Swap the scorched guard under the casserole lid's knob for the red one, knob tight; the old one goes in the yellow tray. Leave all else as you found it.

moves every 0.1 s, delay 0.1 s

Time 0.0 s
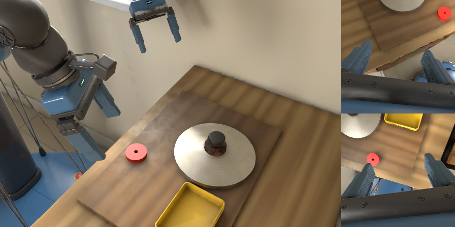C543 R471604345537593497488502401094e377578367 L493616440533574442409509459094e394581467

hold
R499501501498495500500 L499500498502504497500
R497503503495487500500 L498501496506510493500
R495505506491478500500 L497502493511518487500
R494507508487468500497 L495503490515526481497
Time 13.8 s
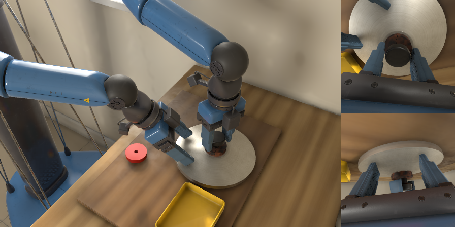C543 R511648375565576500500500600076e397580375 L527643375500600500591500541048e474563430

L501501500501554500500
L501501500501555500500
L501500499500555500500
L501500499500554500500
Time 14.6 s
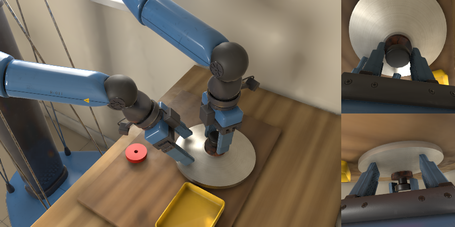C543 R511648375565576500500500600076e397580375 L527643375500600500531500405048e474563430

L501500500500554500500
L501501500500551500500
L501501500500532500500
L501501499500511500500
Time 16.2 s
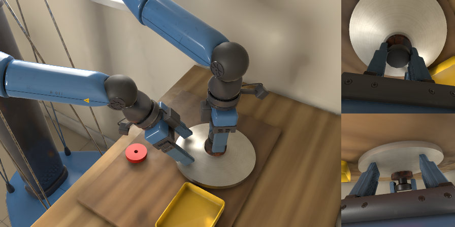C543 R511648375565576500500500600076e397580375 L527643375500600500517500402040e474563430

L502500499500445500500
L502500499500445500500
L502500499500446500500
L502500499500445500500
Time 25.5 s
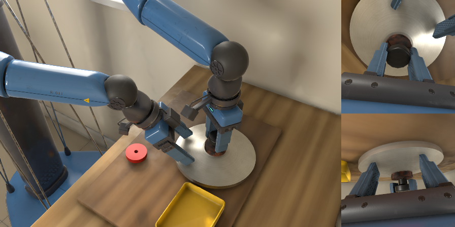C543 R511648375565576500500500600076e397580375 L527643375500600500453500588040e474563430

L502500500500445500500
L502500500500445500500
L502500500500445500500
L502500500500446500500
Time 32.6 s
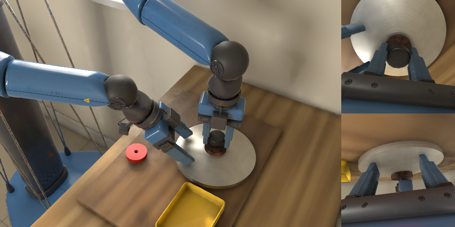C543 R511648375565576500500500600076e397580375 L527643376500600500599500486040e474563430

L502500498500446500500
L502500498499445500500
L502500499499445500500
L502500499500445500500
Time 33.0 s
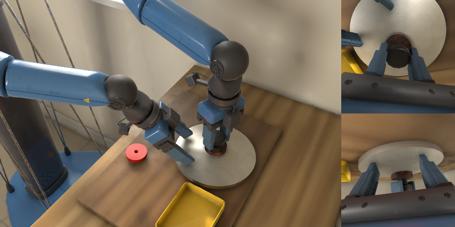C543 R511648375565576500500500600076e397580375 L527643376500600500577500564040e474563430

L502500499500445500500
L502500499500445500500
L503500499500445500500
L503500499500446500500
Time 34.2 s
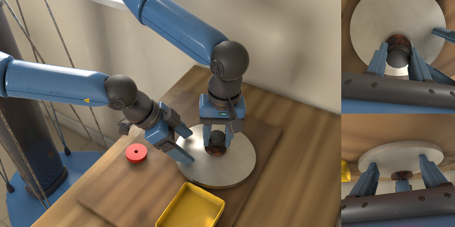C543 R511648375565576500500500600076e397580375 L527643375500600500400500493040e474563430

L501500500500469500500
L501500500500489500500
hold
hold
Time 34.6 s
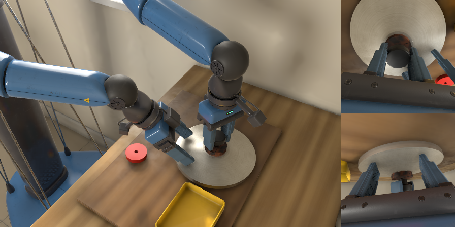C543 R511648375565576500500500600076e397580375 L527643375500600500415500447040e474563430

L501500500500500500510
L501500500500500500507
hold
L501501500
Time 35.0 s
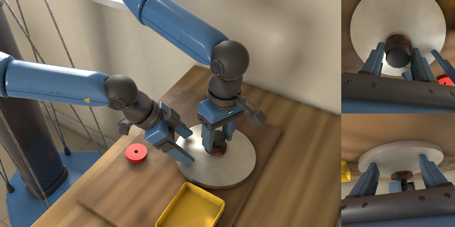C543 R511648375565576500500500600076e397580375 L527642375500600500415500447050e474563430

L501501500500504500500
L501501500500522500500
L501501500500541500500
L501501500500549500500
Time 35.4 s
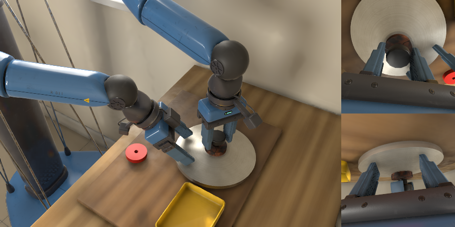C543 R511648375565576500500500600076e397580375 L527642375500600500405500468047e473563431

L501501500500550500500
L501501500500550500500
L501500500500551500500
L501500499501551500500
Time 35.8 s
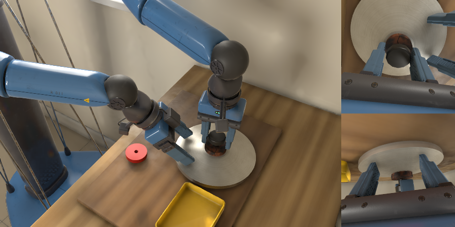C543 R511648375565576500500500600076e397580375 L527643375500600499410501543047e473563431

L501501499501551500500
L501501500500551500500
L501501500500550500500
L501501500500550500500
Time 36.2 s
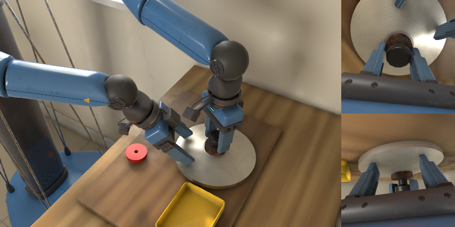C543 R511648375565576500500500600076e397580375 L527643375501600500466500594047e473563430

L501500500500551501500
L501500500500551501500
L501500499500547500500
L501501500500529500500
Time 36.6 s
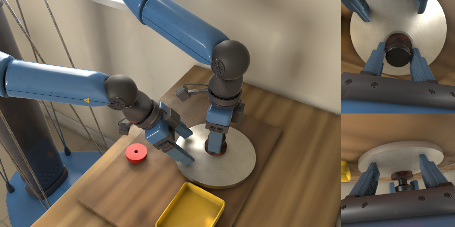C543 R511648375565576500500500600076e397580375 L527642375500600499541501591047e474563430

L501501500500510500500
hold
L501501500500500500482
hold
hold
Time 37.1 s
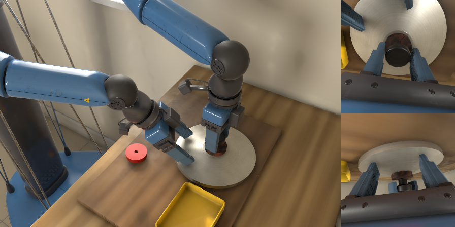C543 R511648375565576500500500600076e397580375 L527643375500600499556500583047e474563431

hold
L501500500
hold
L501500500501496500500
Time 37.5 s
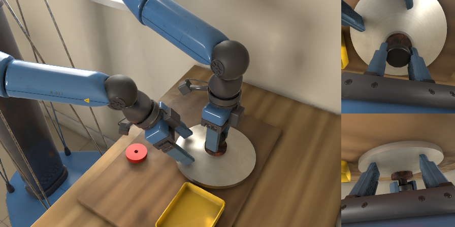C543 R511648375565576500500500600076e397580375 L527643375500600499556501583040e473563431

L501500500501478500500
L501500500500459500500
L501500500500451500500
L501500500500450500500
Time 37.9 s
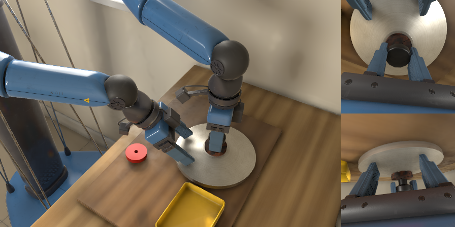C543 R511648375565576500500500600076e397580375 L527643375500600499517500599040e473563431

L501500499500450500500
L501500499500449500500
L501500499500449500500
L501500499500449501500
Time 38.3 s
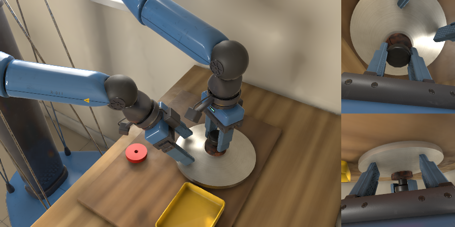C543 R511648375565576500500500600076e397580375 L527643375500600500443500582040e473563431

L501500499500449500500
L501499499500449500500
L501499499500450500500
L501498499500449500500
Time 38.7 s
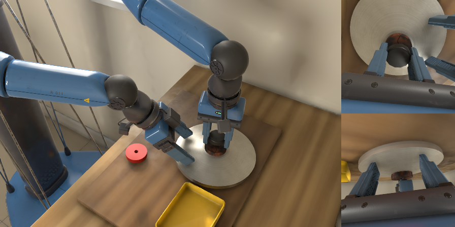C543 R511648375565576500500500600076e397580375 L527642376500600500402500518040e473563431

L501498499500449500500
L502497499500453500500
L502499499499471500500
hold
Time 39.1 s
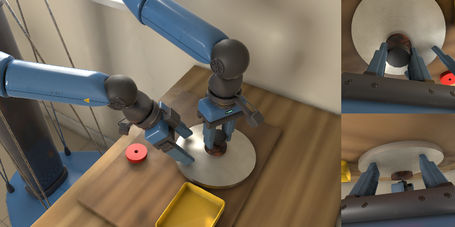C543 R511648375565576500500500600076e397580375 L528641375500600500413501450040e473563430

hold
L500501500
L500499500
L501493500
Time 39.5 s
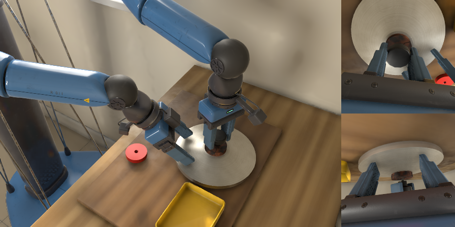C543 R511648375565576500500500600076e397580375 L527642375500600500415500447040e473564431

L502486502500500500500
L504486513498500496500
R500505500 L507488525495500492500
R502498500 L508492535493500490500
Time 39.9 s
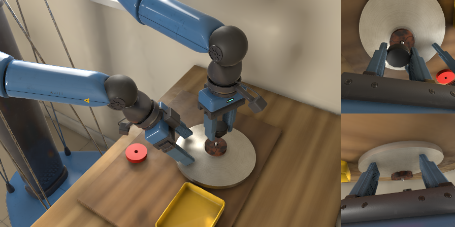C543 R511648375565576500500500600076e397580375 L528636379505600497415503447041e470567434

R505491500500500502500 L510495540492500488500
R513487500500500506500 L509496540492500488500
R518490500500500511500 L508496537493500489500
R522495500500500515500 L506497527495500492500
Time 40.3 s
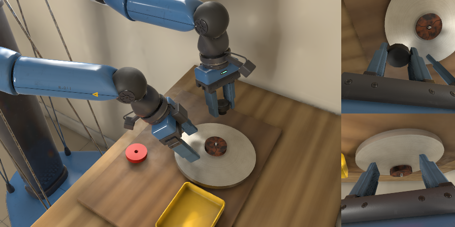C543 R515645375559580500500500600076e400580375 L532633396521597485416510446040e458577452

R525498500500500517500 L504499517496500494500
R524499499500500516500 L503500508
R521501499500500513500
R515504500500500508500
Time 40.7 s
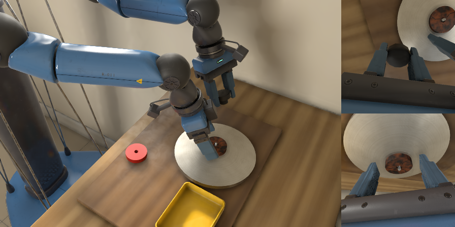C543 R525644375539592500500500600076e422573375 L534633402528594480417514446040e451579459

R510506500
R504504501
R501501500
R500500500
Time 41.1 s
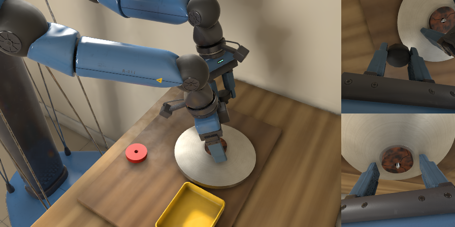C543 R529646375535594500500500600076e433567375 L534633402528594481417514446040e451579459

hold
L500500500
R499500500
R498500500500500500466
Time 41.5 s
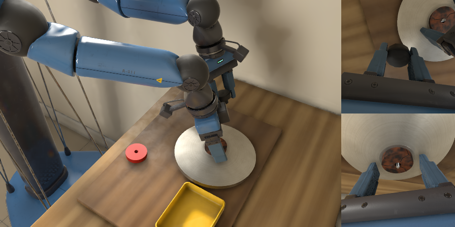C543 R529646375535594500500500600076e433567375 L534633402528594481417514446040e451579459

hold
hold
hold
hold
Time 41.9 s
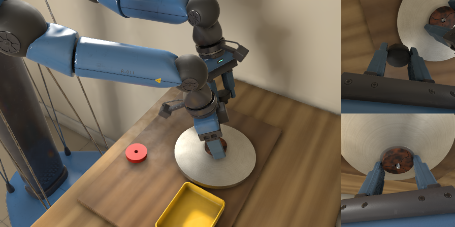C543 R529646375535594500500500600053e432567375 L534633402528594481417514446040e451579459

hold
R499498500
R499491500
R500484500
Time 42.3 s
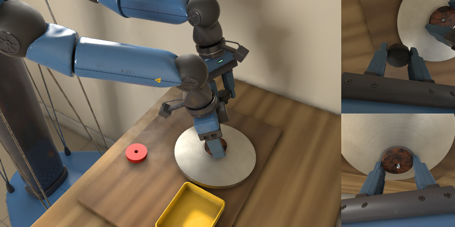C543 R529646375535594500500500600053e432568375 L534633402528594481417514446040e451579459

R499478497
R496478492
R491487477
R487497463
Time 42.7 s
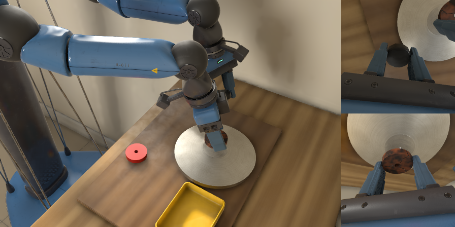C543 R528637372535594500499500600053e429569374 L534633402528594481417514446040e451579459

R483503456
R483503454
R483504454
R483504455
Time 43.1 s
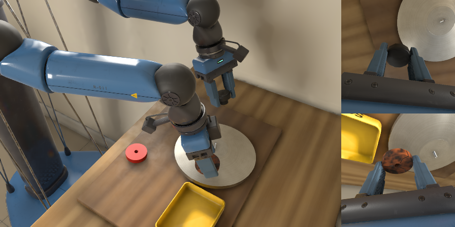C543 R521638353535594500499500600053e423572368 L534633402528594481417514446040e451579459

R483504457
R485503461
R489502470
R493502481
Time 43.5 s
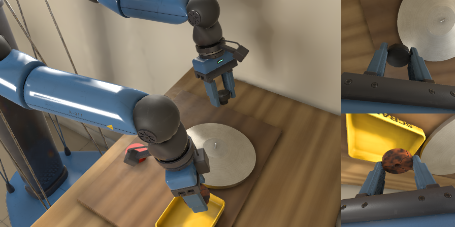C543 R514639335535594500499500600053e419573362 L534633402528594481417514446040e451579459

R497500491
hold
R500499500
hold
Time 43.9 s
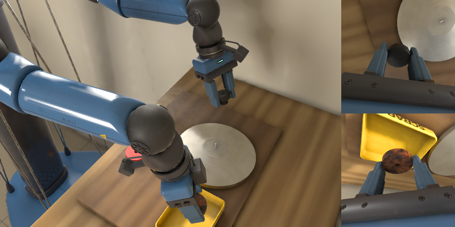C543 R513640331535594500500500600053e419573361 L534633402528594481417514446040e451579459

R500501500
R499509500
R498517500
R498521500
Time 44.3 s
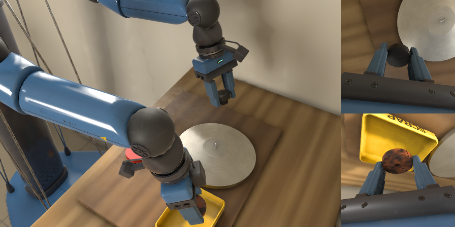C543 R512643331535594500499500600053e419573361 L534633402528594481417514446040e451579459

R499521500
R499517501
R499511501500501500510
R500505500500501500509
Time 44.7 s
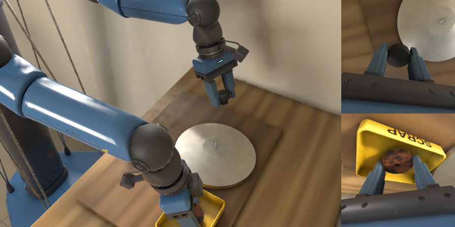C543 R512651331535594500500500600053e420572360 L534633402528594481417514446040e451579459

R500501500500500500500
hold
hold
hold
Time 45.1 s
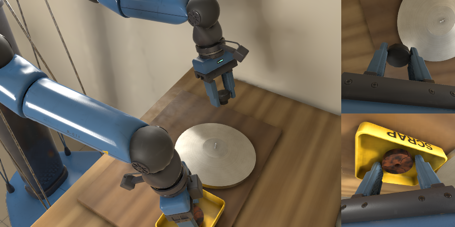C543 R512652331535594500500500600062e421572360 L534633402528594481417514446040e451579459

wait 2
R500491500
R499482501
R496476504
R492475510500500500504
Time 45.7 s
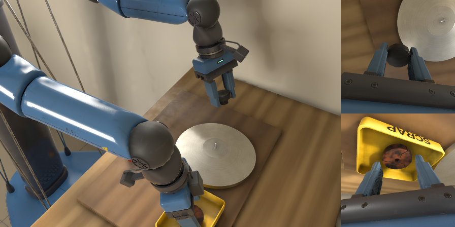C543 R512648331535594500500500600062e420573360 L534633402528594481417514446040e451579459

R484483521
R475495532500500500507
R472502536
R472503537500500501503
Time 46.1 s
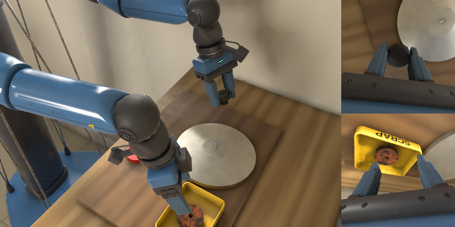C543 R505641340535594500500500600069e409577366 L534633402528594481417514446040e451579459

R472503536
R472503536501499500503
R472503536
R472503536
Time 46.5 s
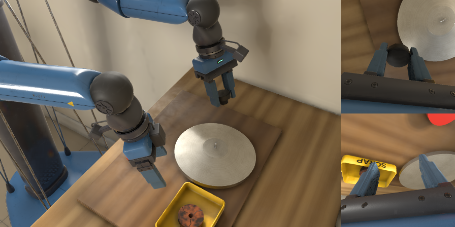C543 R493642356534594500500500600075e394581373 L534633402528594481417514446040e451579459

R473503534
R476502530500500500503
R483501523
R489501515
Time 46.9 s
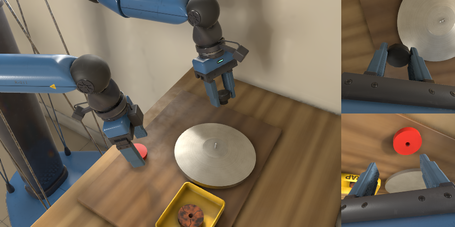C543 R481643371535594500500500600078e381581375 L534633402528594481417514446040e451579459

R495501507
hold
hold
R502506501500500500497
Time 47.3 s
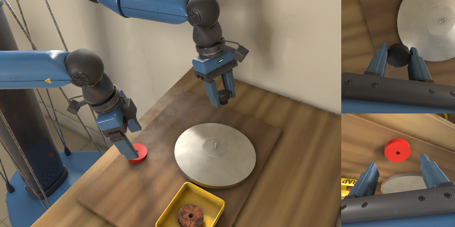C543 R478643375535594500500500600078e378581375 L534633402528594481417514446040e451579459

R505513502
R505516501
R504516500
R502514500
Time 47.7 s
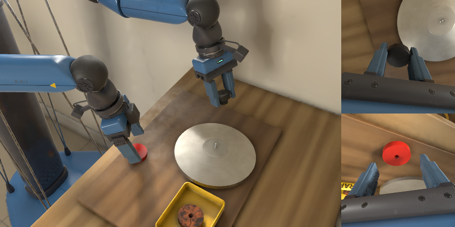C543 R480648375534594500500500600078e380581375 L534633402528594481417514446040e451579459

R500510501
R499505501
hold
hold
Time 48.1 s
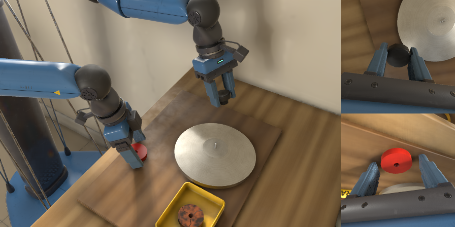C543 R480653375535594500500500600075e381581375 L534633402528594481417514446040e451579459

R500500499500500500467
hold
R500500500
hold
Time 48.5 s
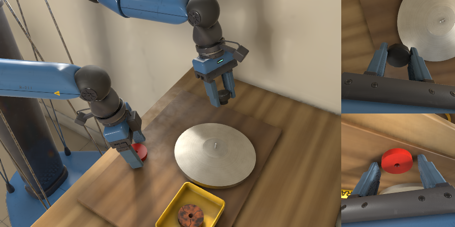C543 R480653375535594500500500600064e381581375 L534633402528594481417514446040e451579459

hold
hold
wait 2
R500489500
R500478500
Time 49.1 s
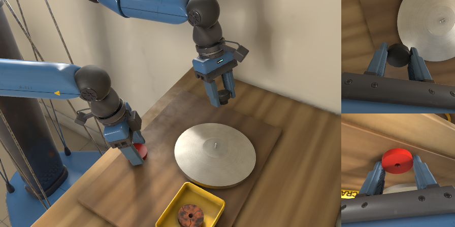C543 R480653375535594500500500600053e381581375 L534633402528594481417514446040e451579459

R503470500
R509467500
R524475500
R540486500
